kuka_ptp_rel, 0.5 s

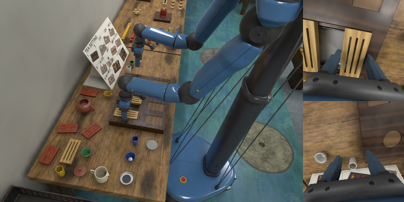R joints 11 13 81 0 -94 -12, 509 -301 117, 0 0 -100, 0 100 0, 64. L joints -18 17 64 0 -81 17, 505 82 52, 0 1 -100, 1 100 1, 64. Torso joints 817. Base. Camera 326 833 985, 4 -68 -73, -99 -14 8

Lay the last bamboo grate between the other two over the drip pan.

R: PTP_REL {A1 -0.09, A2 -0.04, A3 0.11, A4 -0.04, A5 -0.05, A6 0.09}
L: PTP_REL {A1 4.44, A2 -5.52, A3 15.75, A4 -0.13, A5 -9.93, A6 -8.37}
L: GRIP(70.0)
